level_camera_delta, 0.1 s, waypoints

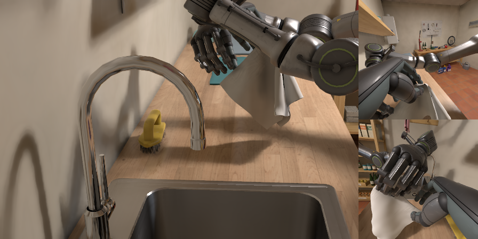R 121 313 1231, 39 82 -42, -46 -22 -86, 30, tips 18 32 148, 25 80 149, 4 80 149, -15 80 145, -33 82 130. L 210 254 1197, 59 79 17, -14 30 -94, 4, tips 18 -47 146, 25 -68 149, 5 -69 148, -15 -65 145, -33 -67 130. Camera 527, -2 35 94, 100 4 0

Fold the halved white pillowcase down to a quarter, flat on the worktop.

R500500501500500500501t500500500i500500501m500500500r500500500l500500500 L500500500500500501496t502495498i500506498m500500500r500500500l500499500
